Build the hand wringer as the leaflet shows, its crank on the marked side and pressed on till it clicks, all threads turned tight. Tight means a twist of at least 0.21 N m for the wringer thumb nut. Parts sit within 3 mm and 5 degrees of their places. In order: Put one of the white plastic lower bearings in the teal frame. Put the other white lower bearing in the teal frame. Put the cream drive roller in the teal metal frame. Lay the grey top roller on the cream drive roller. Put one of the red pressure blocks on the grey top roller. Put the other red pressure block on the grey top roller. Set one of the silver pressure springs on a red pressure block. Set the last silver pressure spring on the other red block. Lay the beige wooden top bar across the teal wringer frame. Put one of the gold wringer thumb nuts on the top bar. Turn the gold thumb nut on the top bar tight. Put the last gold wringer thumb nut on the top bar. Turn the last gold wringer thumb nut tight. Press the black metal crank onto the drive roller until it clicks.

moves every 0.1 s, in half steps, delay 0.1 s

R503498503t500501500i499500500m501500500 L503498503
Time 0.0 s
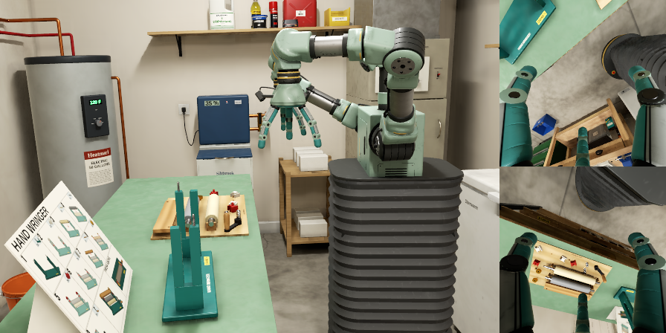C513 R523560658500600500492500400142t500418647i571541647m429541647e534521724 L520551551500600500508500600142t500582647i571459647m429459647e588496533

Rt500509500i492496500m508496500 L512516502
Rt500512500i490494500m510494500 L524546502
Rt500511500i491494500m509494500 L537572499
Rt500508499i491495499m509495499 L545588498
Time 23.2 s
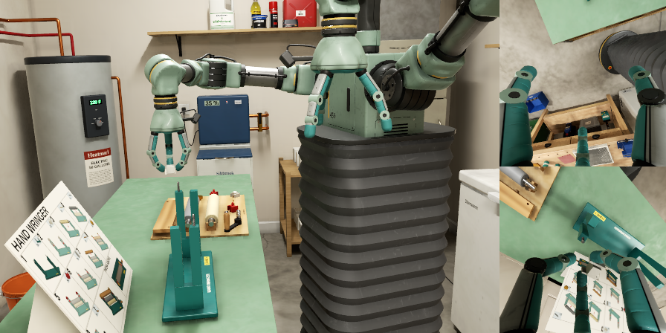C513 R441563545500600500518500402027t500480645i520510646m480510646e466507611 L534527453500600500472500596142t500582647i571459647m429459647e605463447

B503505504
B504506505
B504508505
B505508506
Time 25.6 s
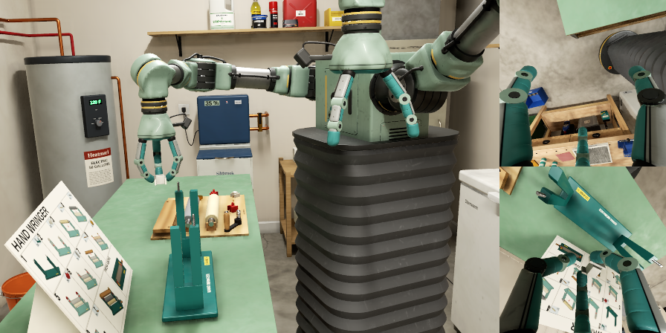C513 R439564517500600500525500403027t500480645i520510646m480510646e459507584 L539527432500600500465500593142t500582647i571459647m429459647e610463432

B505508506
B505508506
B504507506
B504506505
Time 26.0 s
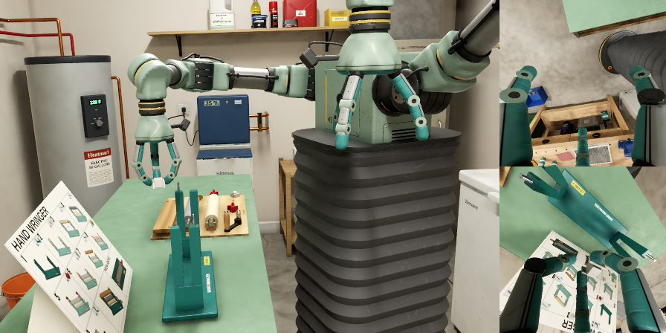C513 R440564511500600500527500404027t500480645i520510646m480510646e458507579 L541527428500600501463500593142t500582647i571459647m429459647e612463429

B503504503
hold
hold
hold
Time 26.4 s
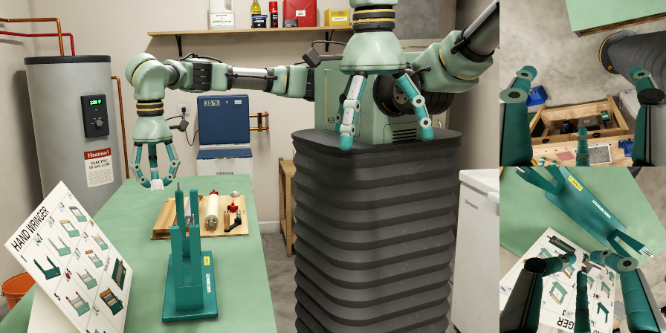C513 R439564507500600500528500404027t500480645i520510646m480510646e458507576 L541527425500600501462500593142t500582647i571459647m429459647e612463427

hold
R505488517500488500500
R506478528500472500500
R508466550500450500500
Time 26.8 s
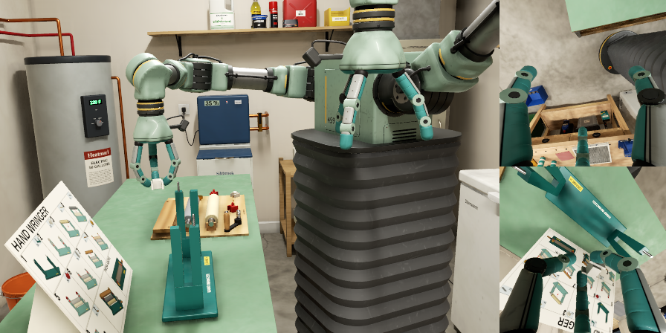C513 R440563508500600500530500405027t500480645i520510646m480510646e457506578 L541527426500600500462500593142t500582647i571459647m429459647e612463427

R510460570500432500500
R515462587500418500500
R516466595500410500500
R517472599500406500500
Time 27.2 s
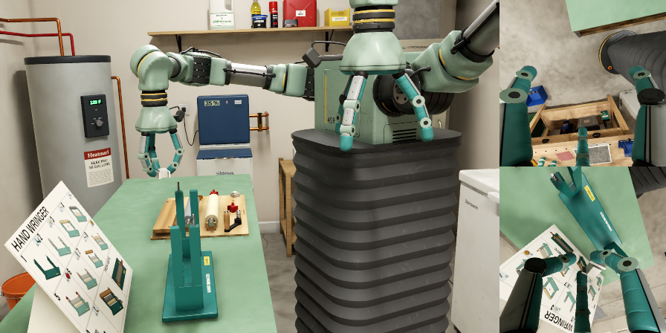C513 R441558516500600500557500418027t500480645i520510646m480510646e457502586 L541527426500600501462500593142t500582647i571459647m429459647e612463427

R516478598501404498500
R516484598501404498500 L502498501
R514490597501406498500
R515496592500412500500
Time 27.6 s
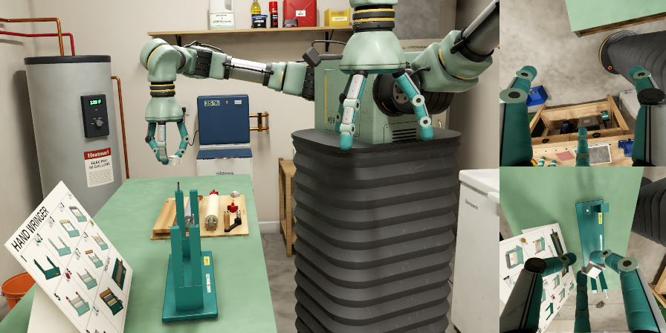C513 R443555533500600500592500461027t500480645i520510646m480510646e457496605 L541527426500600500462500593142t500582647i571459647m429459647e612463427

R514504584500420500500
R511508566500436500500
R509510549501452498500
R506506531501470498500
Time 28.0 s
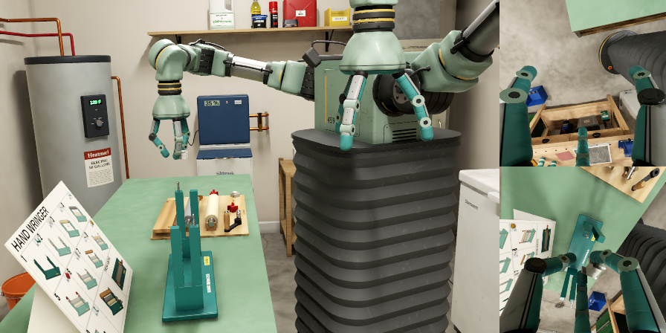C513 R445555544500600500600500498027t500480645i520510646m480510646e458496614 L541527426500600500462500593142t500582647i571459647m429459647e612463427

R503504518
R502502510500492500500
hold
hold
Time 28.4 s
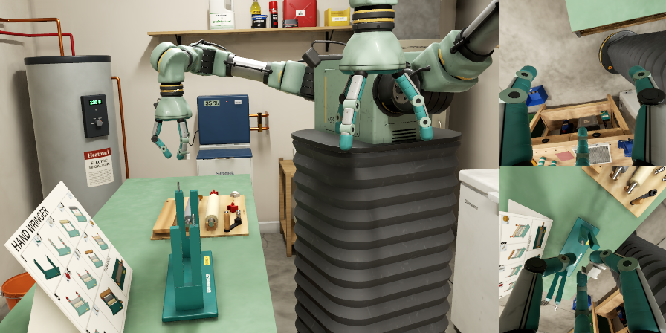C513 R445556548500600500599500512027t500480645i520510646m480510646e459496617 L541527426500600500462500593142t500582647i571459647m429459647e612463427

hold
hold
L503498503
R502508501e498514496 L503508503e493510499
R502524501e498530496 L502524501e493526499
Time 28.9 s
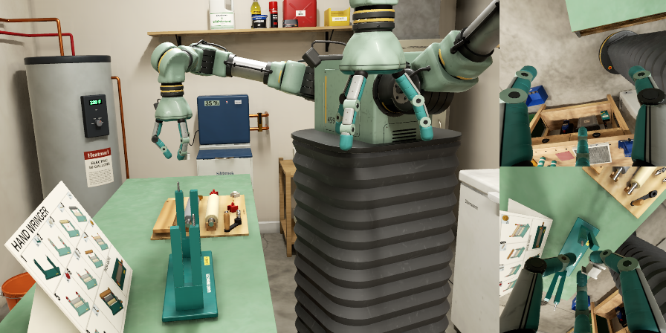C513 R445557548500600500599500512027t500480645i520510646m480510646e459496617 L541527426500600500462500593142t500582647i571459647m429459647e612463427

R503544503e498550496 L502544504e493544497
R503558503e498560499 L502560504e493556497
R502564504e498564499 L502564504e493560497
R500560503e500562497 L502560501e494560498
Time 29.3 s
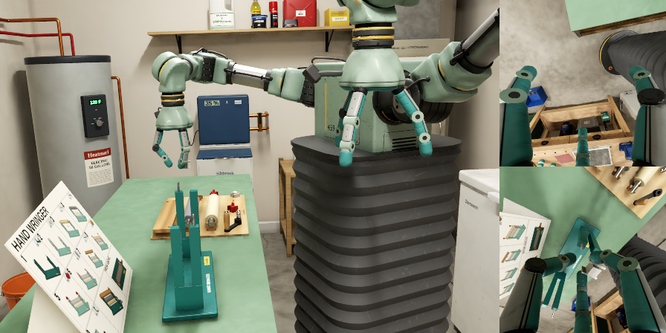C513 R445564548500600500599500512027t500480645i520510646m480510646e459502617 L541534426500600500462500593142t500582647i571459647m429459647e612468427

R500546503e500554497 L503546503e495554503
hold
R503508503
hold
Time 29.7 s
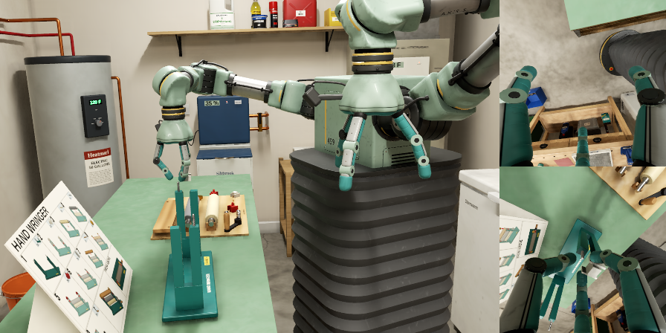C513 R445571548500600500599500512027t500480645i520510646m480510646e459511617 L541542426500600500462500593142t500582647i571459647m429459647e612477427

hold
hold
hold
hold
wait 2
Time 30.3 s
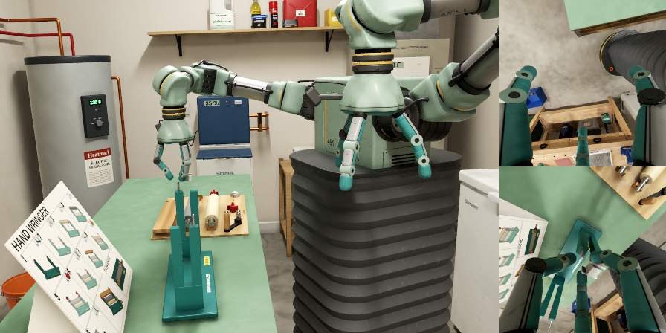C513 R445571548500600500599500512027t500480645i520510646m480510646e459511617 L542542426500600500462500593142t500582647i571459647m429459647e612478427

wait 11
R497512503500500497500
R495526503499500494500
R495536503
R497536503
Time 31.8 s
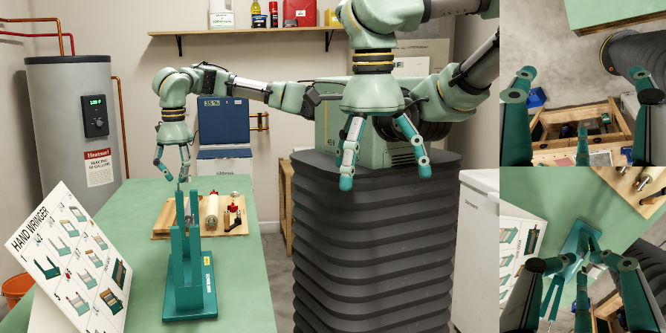C513 R445573548502600500599498512027t500480645i520510646m480510646e459513617 L542542426500600500462500593142t500582647i571459647m429459647e612478427

R500530503498500499500
R502524504
R503518503
R503516503
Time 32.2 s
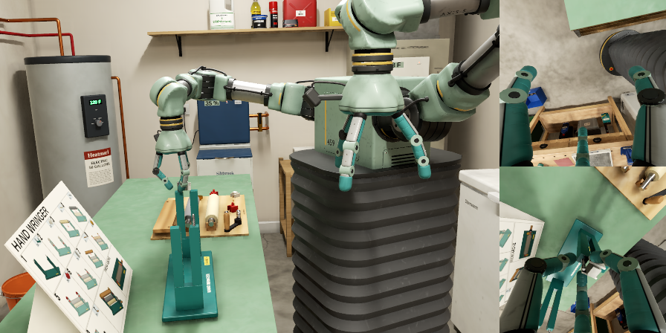C513 R444578548503600500599497512027t500480645i520510646m480510646e458515617 L541542426500600500462500593142t500582647i571459647m429459647e612478427

hold
R500506503
hold
hold
